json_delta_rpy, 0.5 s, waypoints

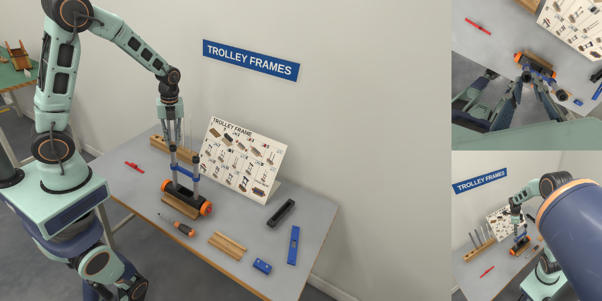R 410 -101 324, 1 0 -100, 71 -71 0, 25. Base. Camera -261 -759 974, 69 41 -60, 55 -83 6

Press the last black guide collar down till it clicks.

{"arm": {"position": {"x": 0.1, "y": 0.0, "z": -10.5}, "rotation": {"roll": 0.1, "pitch": 0.1, "yaw": 0.0}, "grip": 0.14}, "base": {"forward": 0.0, "left": 0.1, "turn_left": 0.0}}
